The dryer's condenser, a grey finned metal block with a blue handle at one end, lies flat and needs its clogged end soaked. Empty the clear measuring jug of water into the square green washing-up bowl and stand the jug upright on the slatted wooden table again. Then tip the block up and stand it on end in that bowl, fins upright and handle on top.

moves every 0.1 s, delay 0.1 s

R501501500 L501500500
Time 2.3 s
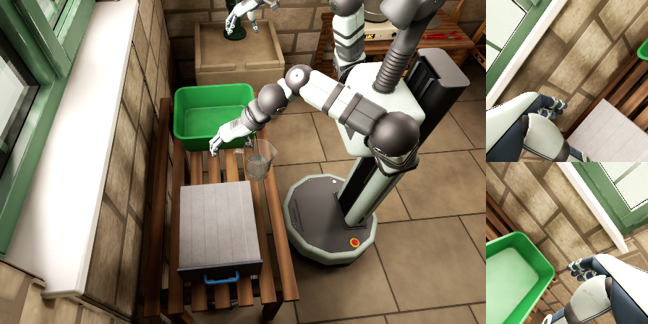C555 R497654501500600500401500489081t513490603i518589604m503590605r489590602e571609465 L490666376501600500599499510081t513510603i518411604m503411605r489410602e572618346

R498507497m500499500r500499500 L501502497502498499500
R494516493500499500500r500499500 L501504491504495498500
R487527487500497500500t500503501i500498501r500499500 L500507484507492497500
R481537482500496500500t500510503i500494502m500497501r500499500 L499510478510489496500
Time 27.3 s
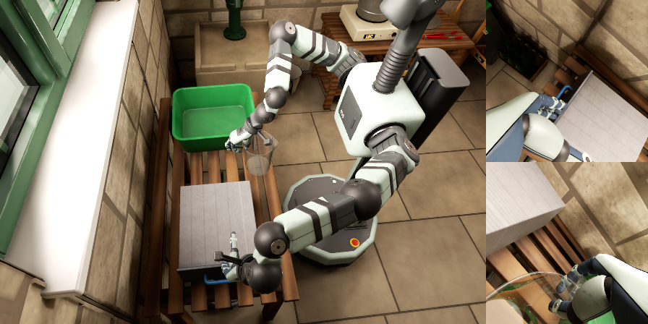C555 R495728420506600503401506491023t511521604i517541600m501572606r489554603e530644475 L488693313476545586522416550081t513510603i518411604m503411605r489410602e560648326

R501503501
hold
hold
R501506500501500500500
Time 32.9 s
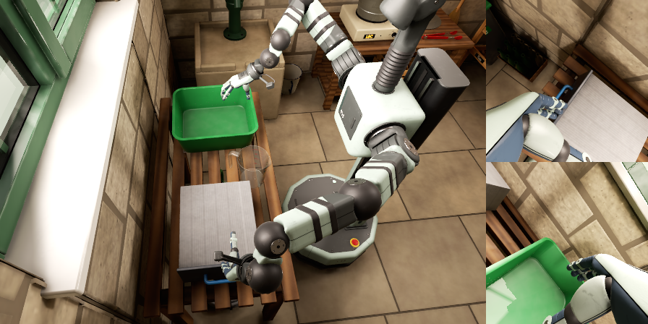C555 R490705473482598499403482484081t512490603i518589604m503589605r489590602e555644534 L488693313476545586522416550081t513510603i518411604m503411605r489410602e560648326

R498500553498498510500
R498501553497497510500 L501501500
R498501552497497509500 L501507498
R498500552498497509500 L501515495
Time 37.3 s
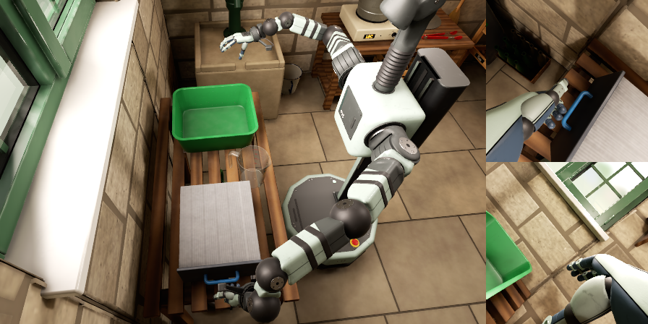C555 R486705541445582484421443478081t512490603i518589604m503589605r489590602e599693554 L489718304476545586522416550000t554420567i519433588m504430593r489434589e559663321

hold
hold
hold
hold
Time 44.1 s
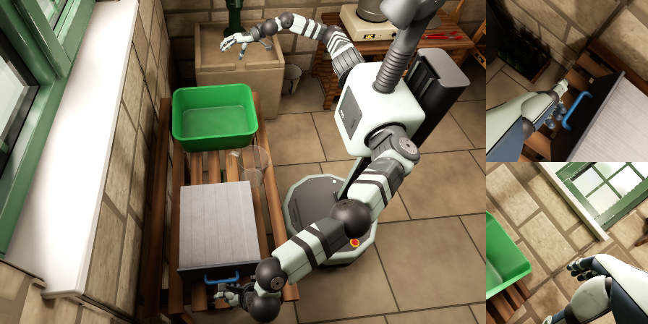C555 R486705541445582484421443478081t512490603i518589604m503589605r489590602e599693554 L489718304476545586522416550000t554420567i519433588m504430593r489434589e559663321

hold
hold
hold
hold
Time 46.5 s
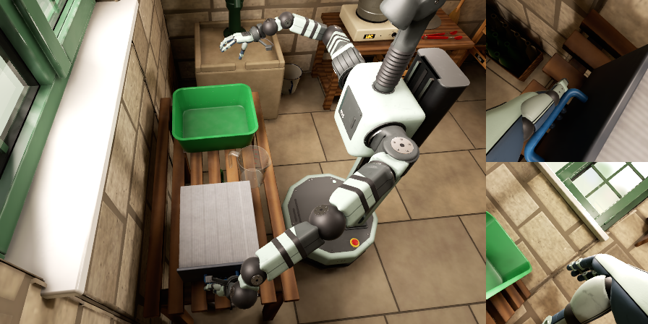C555 R486705541445582484421443477081t512490603i518589604m503589605r489590602e599693554 L479747316477545586522416549000t554420567i519433588m504430593r489434589e551682328

hold
Li500504498m500504498r500505498
Li499511494m500512493r501512494
Lr501511493
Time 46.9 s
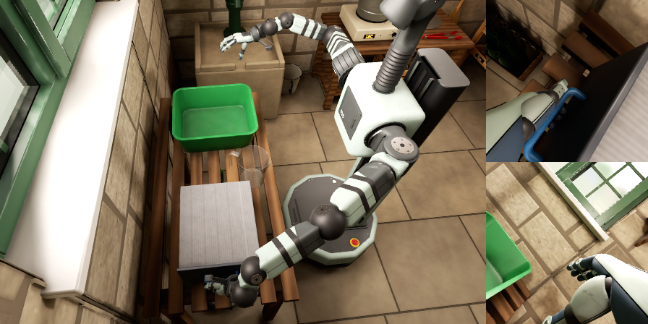C555 R486705541445582484421443478081t512490603i518589604m503589605r489590602e599693554 L479746316477544587522416549000t554420567i519433588m504430593r489435588e551682327

Li500510493m500511493r501510493
Li500508492m500509492r500508492
Li500502499m500502499r500502499
Lt499500500i500502498m500502498r500502498
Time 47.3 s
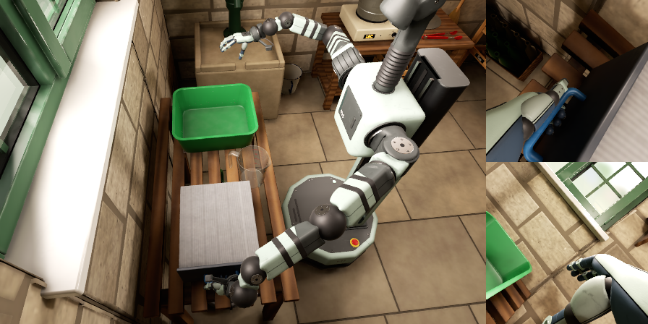C555 R486705541445582484421443478081t512490603i518589604m503589605r489590602e599693554 L479746316477544587522416549000t554420567i519446579m504445584r490449579e551682327

Lt498499500i500502497m500503497r500502498
Lt497498500i500503497m500504496r500503497
Lt496498500i500504496m500504495r500503496
Lt495498499i500503496m500504495r500503496
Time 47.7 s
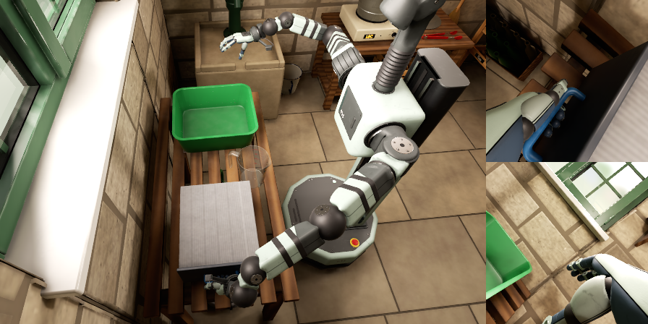C555 R485705541445582484421443478081t512490603i518589604m503589605r489590602e599693554 L479746316477544587522416549000t553419567i519449576m504448580r490452576e551682327

L501500499t497499499i500503497
Lt497499499
Lt497499499i500501498m500501498
Li500501499r500501499
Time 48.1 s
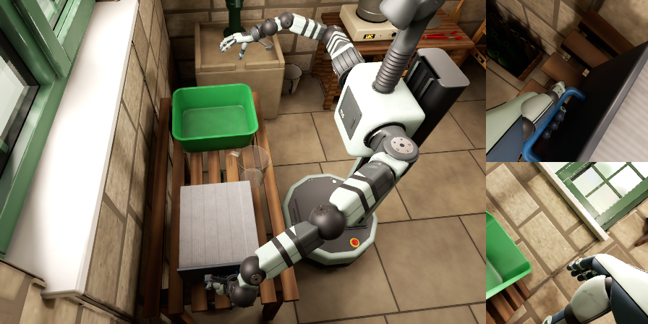C555 R485705541445582484421443478081t512490603i518589604m503589605r489590602e599693554 L479746316477544587522416549000t548417566i519452574m504452575r490454573e551682328

hold
hold
Lt501500500
Lt502501501
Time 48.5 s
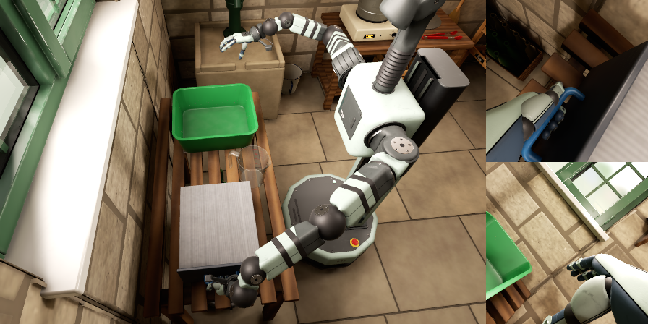C555 R485705541445582484421443477081t512490603i518589604m503589605r489590602e599693554 L479746316477544587522416549000t545416565i519452574m504453574r490455573e551682327

Lt503501501
Lt503501501
Lt503501501
Lt503501501
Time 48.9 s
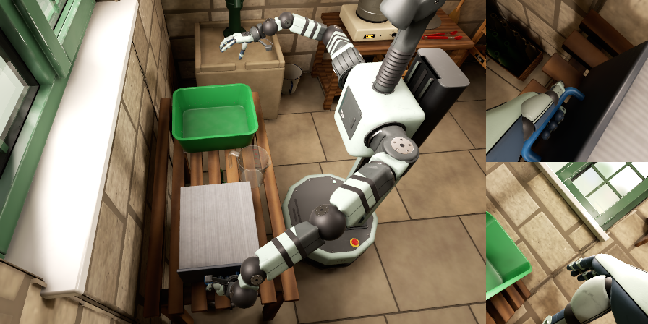C555 R485705541445582484421443477081t512490603i518589604m503589605r489590602e599693554 L479746316477544587522416549000t548417566i519452574m504453574r490455572e551682327

hold
Lt503501501
Lt504502501
hold
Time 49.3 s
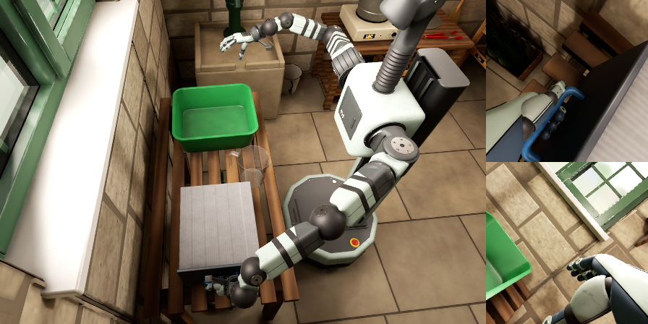C555 R485705541445582484421443477081t512490603i518589604m503589605r489590602e599693554 L479746316477544587522416549000t550417566i519452573m504453574r490455572e551682327

hold
hold
hold
hold
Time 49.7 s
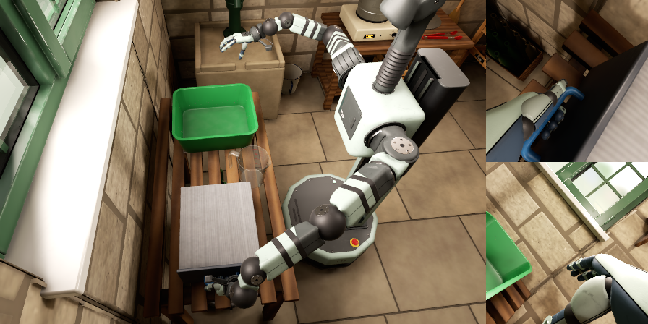C555 R485705541445582484421443477081t512490603i518589604m503589605r489590602e599693554 L479746316477544587522416549000t552418567i519452573m504453574r490455572e551682327

hold
hold
hold
hold
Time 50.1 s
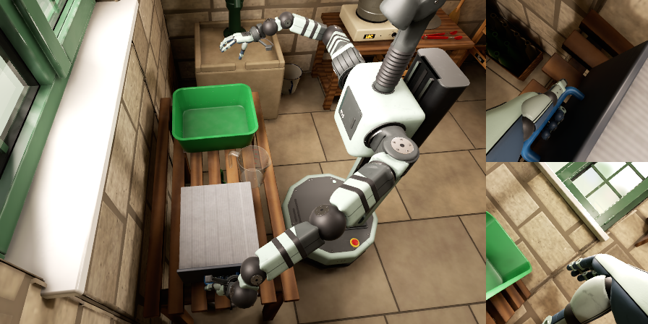C555 R485705541445582484421443477081t512490603i518589604m503589605r489590602e599693554 L479746316477544587522416549000t552418566i519452573m504453574r490455572e551682327

hold
hold
hold
hold
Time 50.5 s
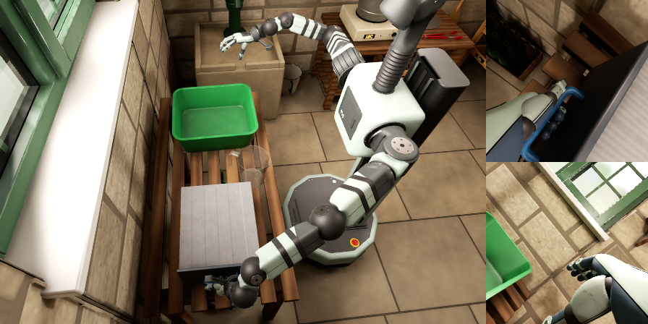C555 R485705541445582484421443477081t512490603i518589604m503589605r489590602e599693554 L479746316477544587522416549000t552418566i519452573m504453574r490455572e551682327

hold
hold
hold
hold
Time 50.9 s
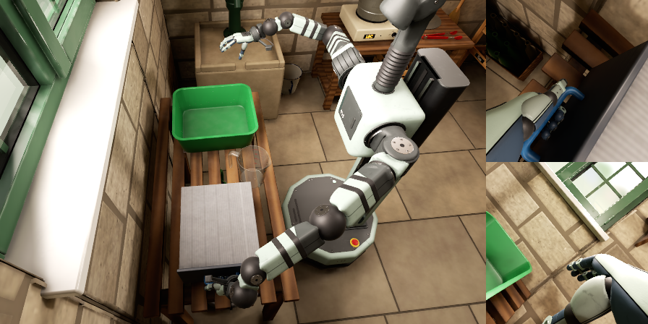C555 R485705541445582484421443477081t512490603i518589604m503589605r489590602e599693554 L479746316477544587522416549000t552418566i519452573m504453574r490455572e551682327

hold
hold
hold
hold
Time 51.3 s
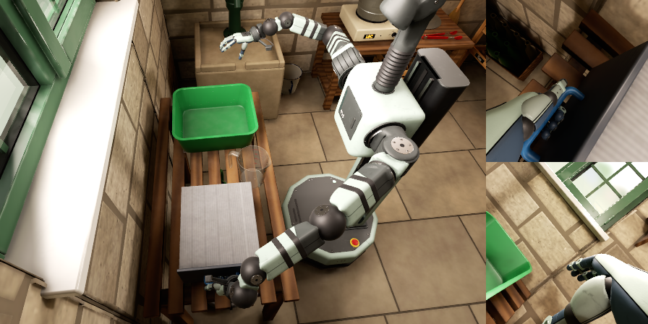C555 R485705541445582484421443477081t512490603i518589604m503589605r489590602e599693554 L479746316477544587522416549000t552418566i519452573m504453574r490455572e551682327

hold
hold
hold
hold
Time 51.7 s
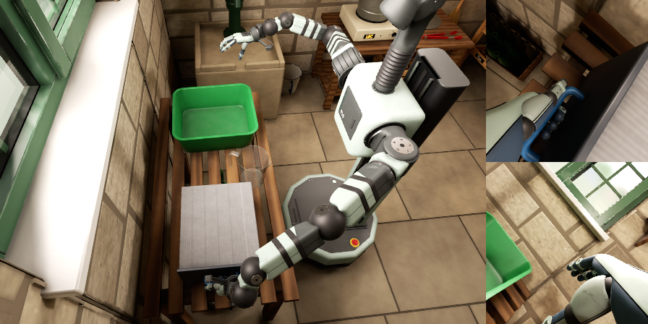C555 R485705541445582484421443477081t512490603i518589604m503589605r489590602e599693554 L479746316477544587522416549000t552418566i519452573m504453574r490455572e551682327

hold
hold
hold
hold
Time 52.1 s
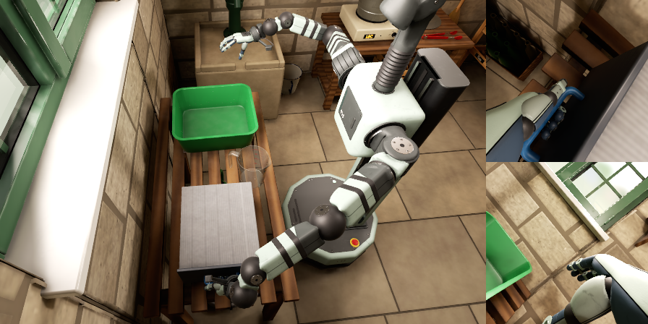C555 R485705541445582484421443477081t512490603i518589604m503589605r489590602e599693554 L479746316477544587522416549000t552418566i519452573m504453574r490455572e551682327

hold
hold
hold
hold
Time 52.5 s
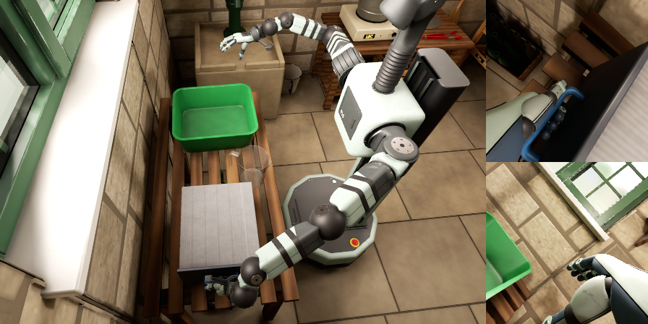C555 R485705541445582484421443477081t512490603i518589604m503589605r489590602e599693554 L479746316477544587522416549000t552418566i519452573m504453574r490455572e551682327

hold
L501496500
L500490499
L500483497501500501500
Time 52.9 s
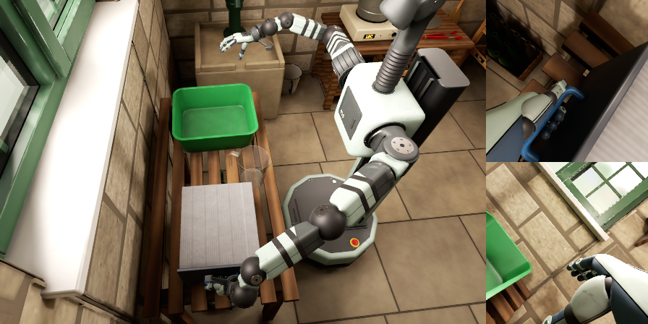C555 R485705541445582484421443477081t512490603i518589604m503589605r489590602e599693554 L479746316477544587522416549000t553418566i519452574m504453574r490455572e551681327

L501478496501500501500
L501474495501500501500t501501500
L501469495503500501500i500501499
L502465496504500501500
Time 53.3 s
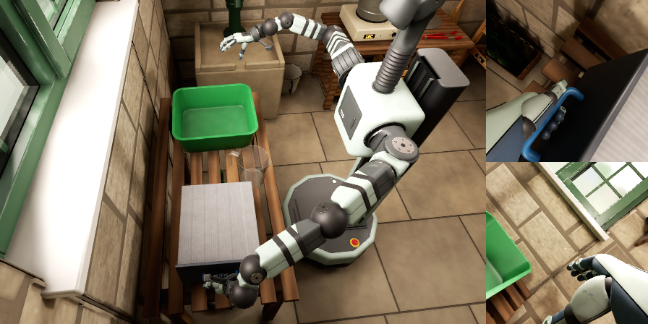C555 R485705541445582484421443478081t512490603i518589604m503589605r489590602e599693554 L478738315477542588523414546000t553419567i519451574m504453574r490455572e551677327

L501463498504500501500
L501461498504500501500e498486503
L501461500504500501500t499500500e498486504
L501463504504500501500
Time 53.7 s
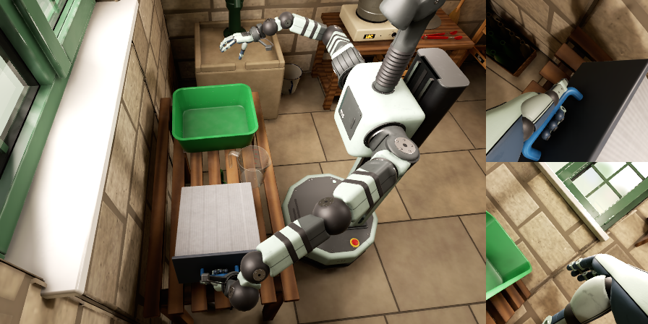C555 R485705541445582484421443477081t512490603i518589604m503589605r489590602e599693554 L478722315477535591523411540000t554419567i519451574m504453574r490455572e551671327

L501464507505500501500
L501464509505500501500
L500465511505500501500
L500466515505500501500
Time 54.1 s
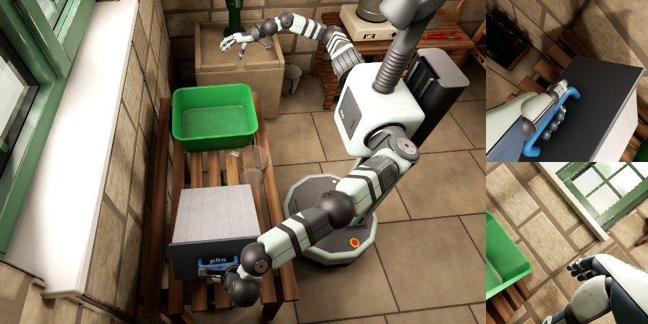C555 R485705541445582484421443477081t512490603i518589604m503589605r489590602e599693554 L478707318476527593524408532000t553419567i519450575m504453574r490455572e552664328

L500468518505500501500
L500469520506500501500
L499470521506500501500
L499472523506500501500e501487504
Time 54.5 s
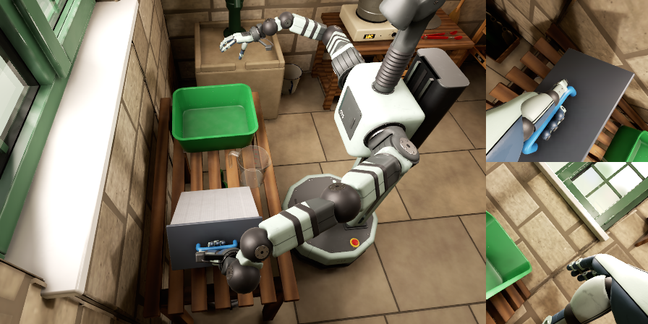C555 R485705541445582484421443477081t512490603i518589604m503589605r489590602e599693554 L477693326476518596525406523000t553419567i519450575m504453574r490455572e553657329

L499475526506500501500e501489503
L499478529506500502500e501492502
L499479530506500502500e504494499
L498482531506500501500e509498490
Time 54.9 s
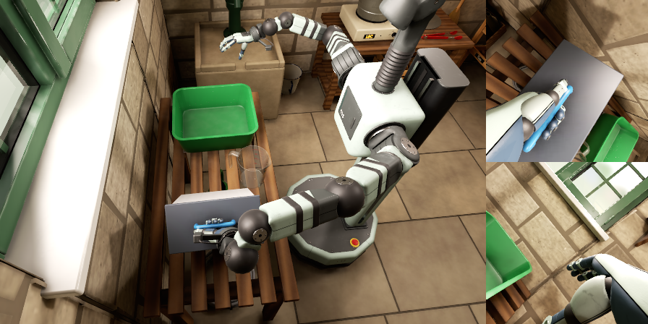C555 R485705541445582484421443477081t512490603i518589604m503589605r489590602e599692554 L476683338476508597525404514000t553419567i519448577m504453574r490455573e554653330

L498484532506500502500e512504485
L499483526505499502500e510504488
L500480517503499502500t501501501m500500499e507499493
L501475510502500502500i500502499m500500499r500501499e503492500
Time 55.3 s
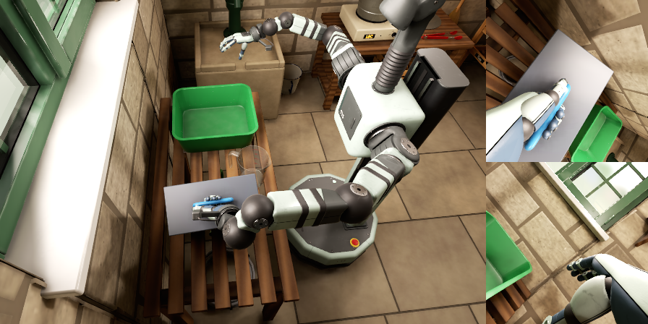C555 R485705541445582484421443478081t512490603i518589604m503589605r489590602e599693554 L475677350476500597525404507000t553419566i519445578m504453574r490454574e558653326

L503471506502500502500
L505466504503500501500
L508460505503500501500t499500500i500507495r500501499
L510455508504500501500t500500501
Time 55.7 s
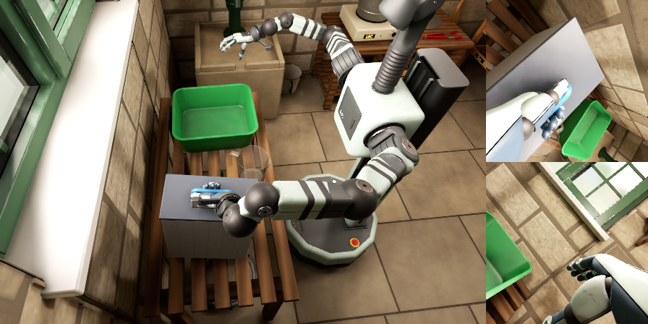C555 R485705541445582484421443477081t512490603i518589604m503589605r489590602e599693554 L475665353475495597526404502000t554420566i518444579m504453574r490455573e559648327

L510454509504501501500i501502499
L509456509504501501500i501505497
R501501501 L509458509504500501500
L508465507503500501500t499500500
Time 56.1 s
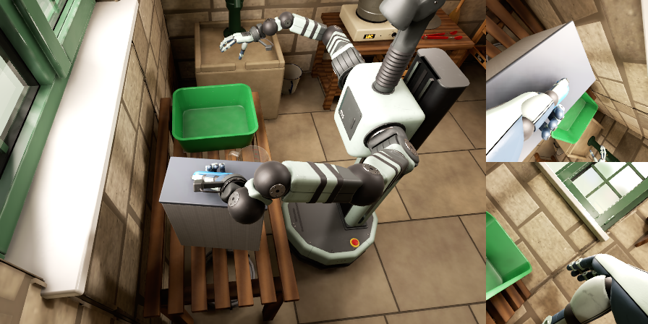C555 R485705541445582484421443477081t512490603i518589604m503589605r489590602e599693554 L478646356476488596527404495000t555420567i519447577m504452574r490455572e560640331

L507475503501500501500r500500499
L504488501
R502500500 Lr500501499
hold
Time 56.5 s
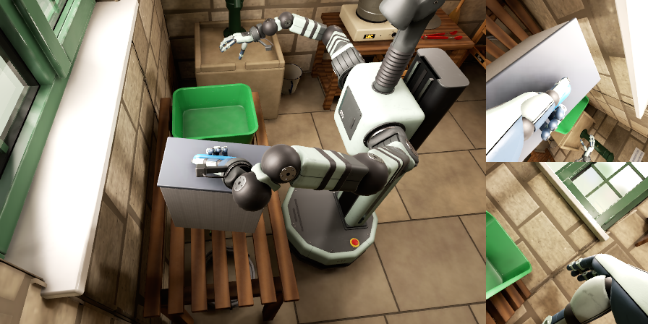C555 R485705541445582484421443478081t512490603i518589604m503589605r489590602e599693554 L480635358476483596528405490000t557421566i519450575m504453573r490456571e561636334

hold
L503498502
hold
R501500500
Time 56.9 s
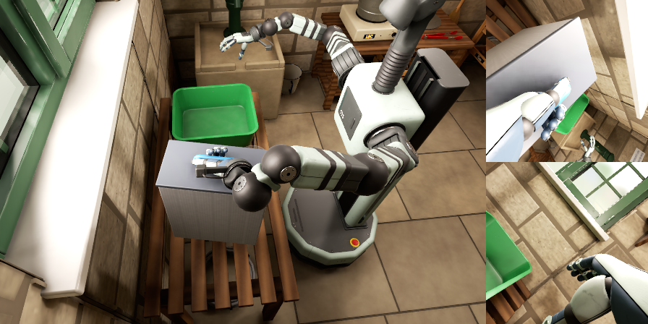C555 R485705541445582484421443477081t512490603i518589604m503589605r489590602e599693554 L480635357476484596528404491000t557421566i519450575m504453573r490457571e561636334

hold
hold
hold
L503499501497500501500m500501500
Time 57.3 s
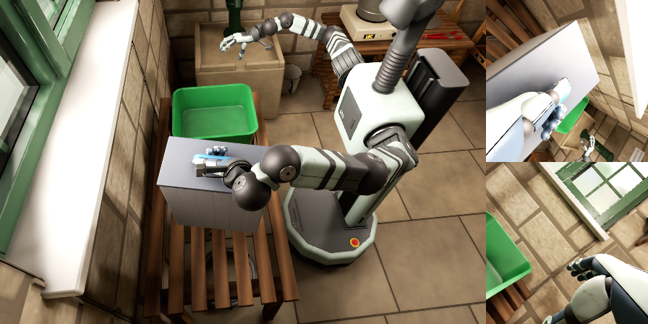C555 R485705541445582484421443478081t512490603i518589604m503589605r489590602e599693554 L480635358476483596528404490000t556420566i519450575m504453573r490457571e561636334

hold
hold
R502501501
hold
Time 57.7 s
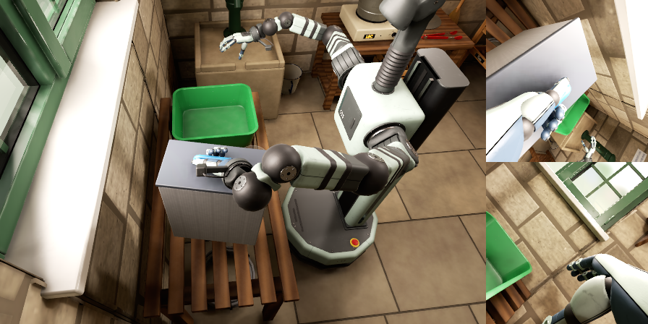C555 R485705540445582484421443477081t512490603i518589604m503589605r489590602e599693554 L480635357476484596528405492000t557421566i519450575m504454573r490457571e561636334

hold
hold
R502500500
hold
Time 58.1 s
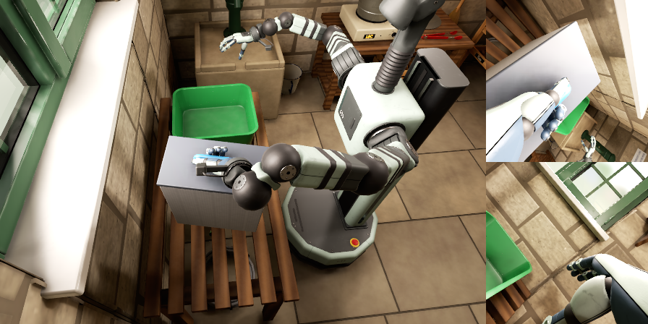C555 R485705541445582484421443477081t512490603i518589604m503589605r489590602e599693554 L480635358476484596528405491000t556420566i519450575m504454573r490457571e561636334

hold
hold
hold
hold
